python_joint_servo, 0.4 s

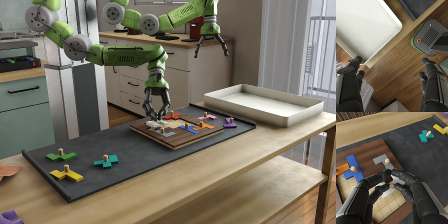R joints -34 -29 65 53 106 107 -46, 468 -133 75, 37 -52 -77, -72 -69 12, 0, tips 18 -8 146, 18 5 146, -18 13 146, -18 -12 146. L joints 38 -28 87 57 125 151 114, 400 408 216, 9 -7 -99, -85 -52 -4, 126, tips 18 74 147, 18 -74 147, -18 -74 147, -18 74 147. Torso joints 782. Base. Camera 1186 -1064 484, -55 77 -32, 82 58 -2
right.servo_j([-0.587, -0.508, 1.142, 0.928, 1.852, 1.866, -0.799])
right.gripper.move(0.000)
right.move_thumb(0.018, -0.008, 0.146)
right.move_index(0.018, 0.005, 0.146)
right.move_middle(-0.018, 0.013, 0.146)
right.move_ring(-0.018, -0.012, 0.146)
left.servo_j([0.659, -0.494, 1.526, 0.992, 2.173, 2.640, 1.988])
left.gripper.move(0.126)
left.move_thumb(0.018, 0.074, 0.147)
left.move_index(0.018, -0.074, 0.147)
left.move_middle(-0.018, -0.074, 0.147)
left.move_ring(-0.018, 0.074, 0.147)
torso.move(0.782)
base.move(0.000, 0.000, 0.000)

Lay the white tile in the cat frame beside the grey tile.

right.servo_j([-0.592, -0.487, 1.119, 0.906, 1.838, 1.863, -0.776])
right.move_thumb(0.018, -0.005, 0.145)
right.move_index(0.018, 0.001, 0.145)
right.move_middle(-0.018, 0.008, 0.144)
right.move_ring(-0.018, -0.008, 0.144)
